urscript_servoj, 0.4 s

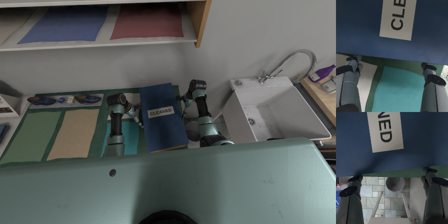R joints 14 -5 85 12 -100 1, 490 -135 135, -3 29 -96, 100 4 -2, 126, tips 0 -75 146, 12 74 147, -12 74 147. L joints 6 -3 95 14 -99 14, 455 151 134, 3 -29 -96, -98 -19 3, 126, tips 0 75 145, 12 -74 147, -12 -74 147. Torso joints 914. Base. Head -6 63. Camera 117 -6 835, 45 -4 -89, -10 -100 0
servoj([0.2484, -0.0888, 1.4749, 0.2147, -1.7419, 0.0164]) # right
rq_move(0) # right
set_thumb([0.000, -0.075, 0.146]) # right
set_index([0.012, 0.074, 0.147]) # right
set_middle([-0.012, 0.074, 0.147]) # right
servoj([0.0961, -0.0540, 1.6668, 0.2484, -1.7263, 0.2387]) # left
rq_move(0) # left
set_thumb([0.000, 0.075, 0.145]) # left
set_index([0.012, -0.074, 0.147]) # left
set_middle([-0.012, -0.074, 0.147]) # left
set_torso([0.914])
set_base([0.000, 0.000, 0.0000])
set_head([-0.0978, 1.0989])

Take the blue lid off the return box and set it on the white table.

servoj([0.2502, -0.0913, 1.4938, 0.2162, -1.7614, 0.0252]) # right
set_thumb([0.000, -0.076, 0.146]) # right
servoj([0.1008, -0.0589, 1.6834, 0.2470, -1.7449, 0.2494]) # left
